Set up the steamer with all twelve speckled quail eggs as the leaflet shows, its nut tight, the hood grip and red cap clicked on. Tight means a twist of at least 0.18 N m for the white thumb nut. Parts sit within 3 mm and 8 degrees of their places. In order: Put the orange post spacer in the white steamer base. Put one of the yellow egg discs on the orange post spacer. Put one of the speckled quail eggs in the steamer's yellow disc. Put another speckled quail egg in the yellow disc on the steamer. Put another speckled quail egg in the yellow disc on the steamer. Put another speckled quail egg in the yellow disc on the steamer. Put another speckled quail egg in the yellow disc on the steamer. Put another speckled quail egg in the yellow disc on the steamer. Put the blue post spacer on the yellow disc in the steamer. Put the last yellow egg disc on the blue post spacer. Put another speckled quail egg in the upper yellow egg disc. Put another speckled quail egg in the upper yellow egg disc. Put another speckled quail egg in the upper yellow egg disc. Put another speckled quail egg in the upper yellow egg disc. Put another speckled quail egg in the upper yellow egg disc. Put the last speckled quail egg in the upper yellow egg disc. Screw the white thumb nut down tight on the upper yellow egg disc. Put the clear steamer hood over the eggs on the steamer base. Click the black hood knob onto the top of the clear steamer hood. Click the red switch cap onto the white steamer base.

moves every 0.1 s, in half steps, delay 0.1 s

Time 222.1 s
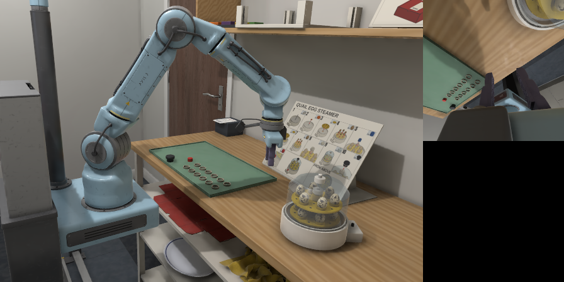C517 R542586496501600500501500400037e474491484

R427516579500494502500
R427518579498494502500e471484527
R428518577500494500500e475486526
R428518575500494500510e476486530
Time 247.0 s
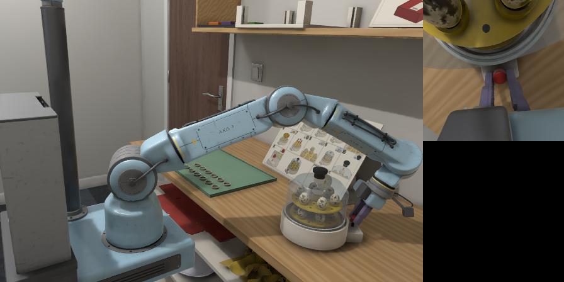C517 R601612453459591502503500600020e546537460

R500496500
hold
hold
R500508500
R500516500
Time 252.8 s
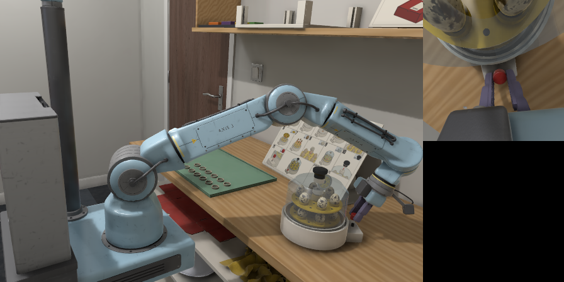C517 R601610453459591502503499600020e546537460

hold
R500510500
R500520498
R500524498
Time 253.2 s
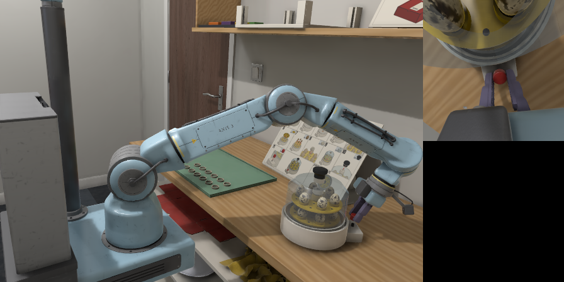C517 R601612453459591502503500600020e546537460

R500520500
R500518500
R500518500
R502516500
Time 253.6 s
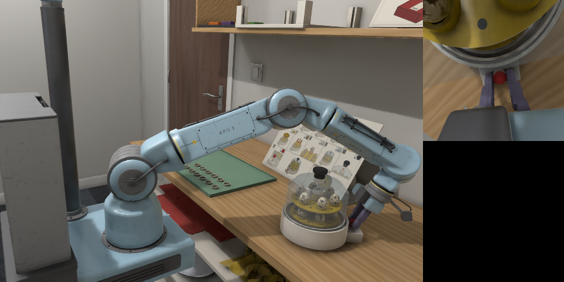C517 R601616453459591502503499600020e547539461

R502518502
hold
hold
R502512500
R502506500
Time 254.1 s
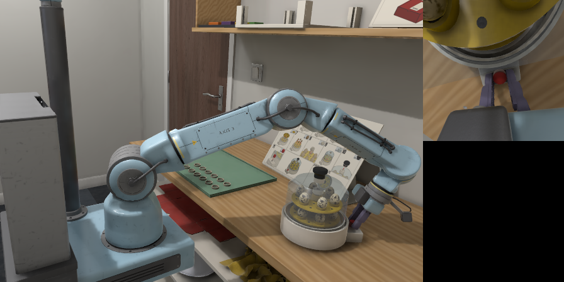C517 R601616453459591502503499600020e547540460

R502500500
R502496500
hold
hold
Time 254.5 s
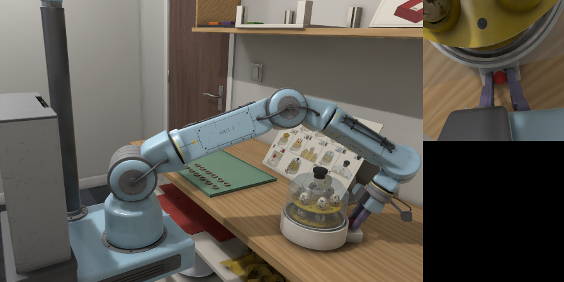C517 R601616453459591502503499600020e547539461

R502488500e498492492
R502478500
R502474500
R500480502
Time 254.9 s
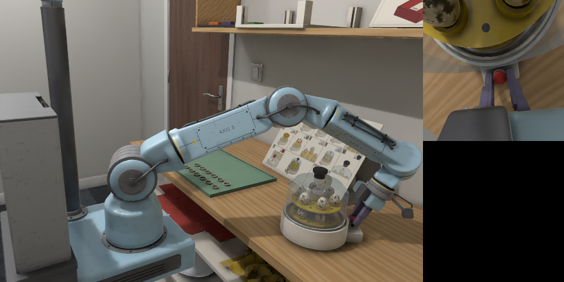C517 R601613453459591502503499600020e547538460

R500488502
hold
hold
hold
R500510500
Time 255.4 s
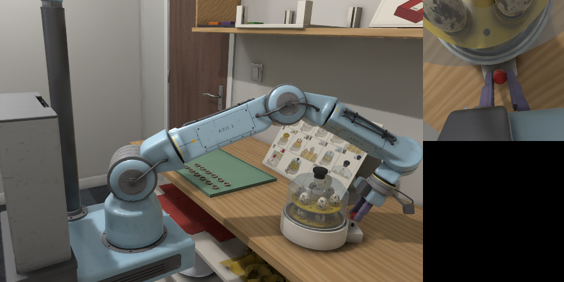C517 R601610453459591502503500600020e546537460

R500518500
R500520500
R500516500
R500516498
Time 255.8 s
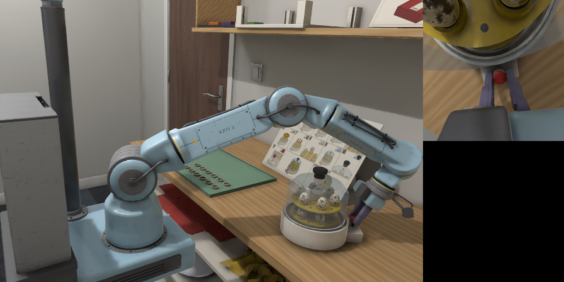C517 R601613453459591502503500600020e547538460

R500516498
R500520500
R500524500
R502518500
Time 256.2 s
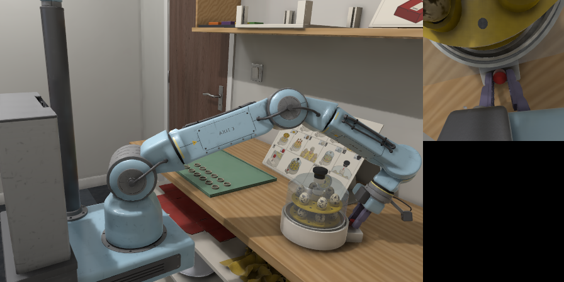C517 R601616453459591502503499600020e547539460

R502522500
R502524500
R502522500
R502516500
R502510500
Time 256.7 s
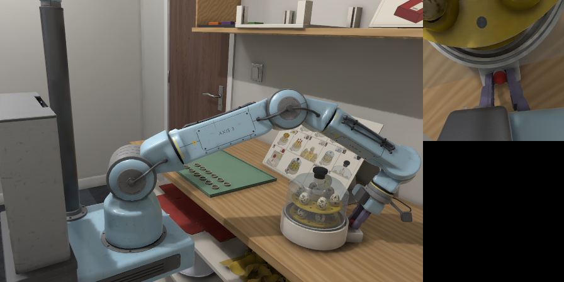C517 R601616453459591502503499600020e547540460

R502502500
R502498500
R502496500
hold
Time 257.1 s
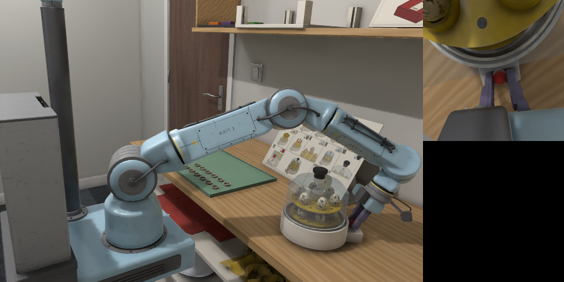C517 R601616453459591502503500600020e547539460

hold
R502490500
R502480500
R502476500
R500480500
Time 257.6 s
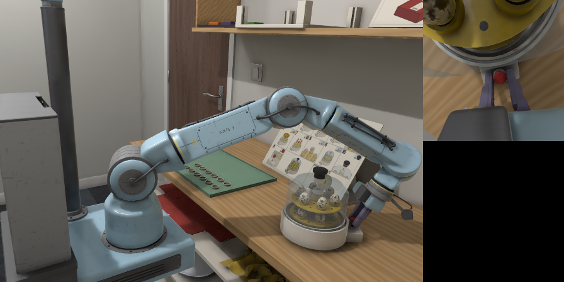C517 R601613453459591502503499600020e547538460

R500488500
hold
hold
hold
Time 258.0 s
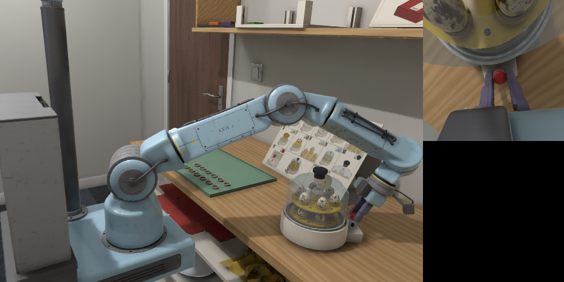C517 R601611453459591502503500600020e546537460

R496508501
R494518501
R496518501
R498516498
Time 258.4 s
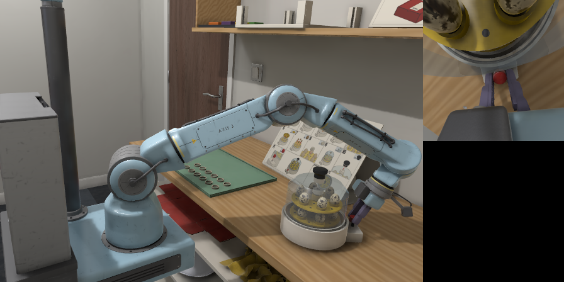C517 R601613453459591502503500600020e546537460

R500512500
R500512500
hold
hold
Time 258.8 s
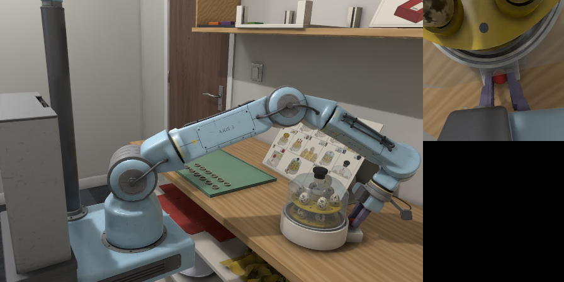C517 R601615453459591502503499600020e547538460

hold
R500500500500498500510
R500500500500498500507
R500498498
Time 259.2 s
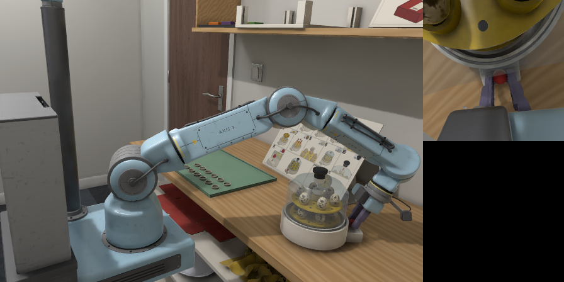C517 R601616453459591501502499600025e547538461

R501494496
hold
hold
R500500500
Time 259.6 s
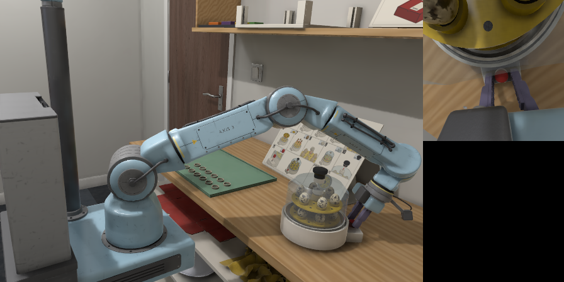C517 R601615453459591501502500600027e547538460

hold
R500500500500500500493
R500500502
R499500504500500500487
hold
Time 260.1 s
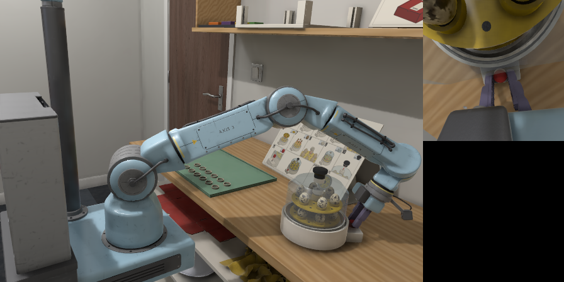C517 R601615453459591501502499600021e547538460

hold
hold
R500502500498500500490
R500504500
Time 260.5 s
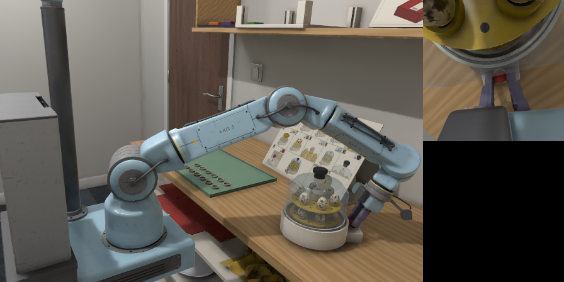C517 R601615453459591501502500600020e547538461

R500508500
R500510500
R500512500
hold
hold
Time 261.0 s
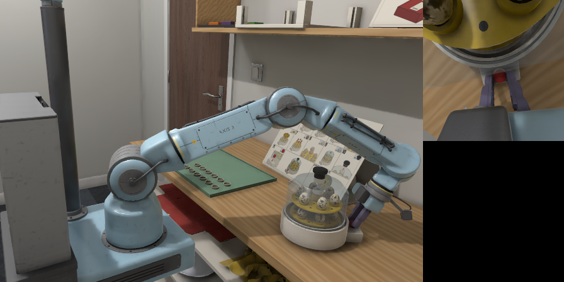C517 R601615453459591501502500600020e547539461

R500504500
R500498500
hold
hold
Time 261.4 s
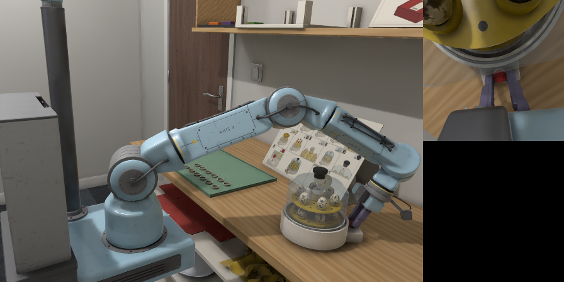C517 R601615453459591500502501600020e547538461

hold
hold
R500496500
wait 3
R500498500502500502510
R500498500502502502506
hold
R498502500500500500500
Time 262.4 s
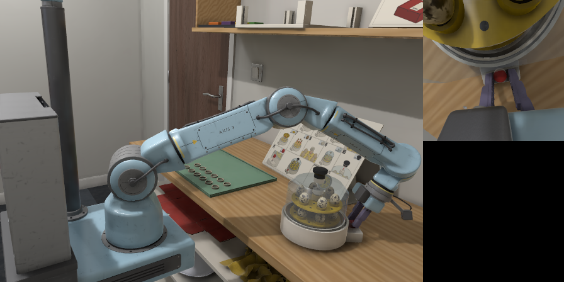C517 R601615453459591501503500600029e547538461

hold
R500502498
R501498496
R505488497
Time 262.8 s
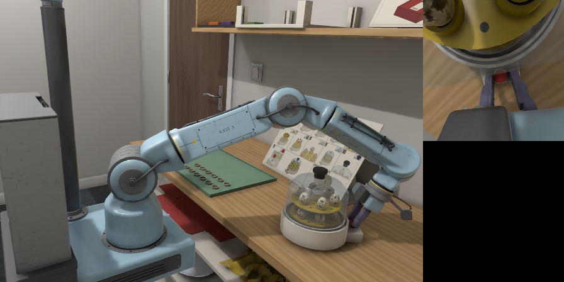C517 R601615453459591501503500600026e547538461

R512472497500500500506
R520454498
R524436499500500500523
R522422499
